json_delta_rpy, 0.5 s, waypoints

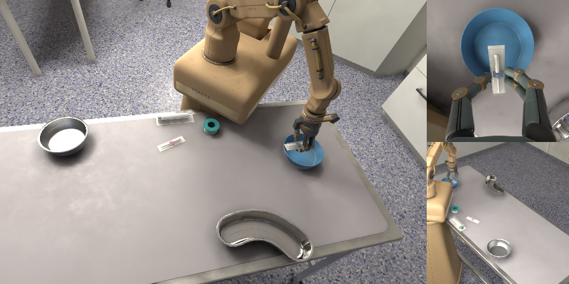R 144 362 878, -4 7 -100, 70 71 2, 19, tips 0 -17 122, 10 17 123, -10 17 123. Camera 749 339 1529, -55 -24 -80, -52 85 11

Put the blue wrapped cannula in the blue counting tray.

{"arm": {"position": {"x": -21.3, "y": 25.7, "z": -8.0}, "rotation": {"roll": 0.6, "pitch": 0.4, "yaw": 0.0}, "grip": 0.04, "thumb": {"thumb_x": 0.0, "thumb_y": 10.9, "thumb_z": -4.0}, "index": {"index_x": 0.0, "index_y": -8.5, "index_z": -2.5}, "middle": {"middle_x": 0.0, "middle_y": -8.8, "middle_z": -2.9}}}
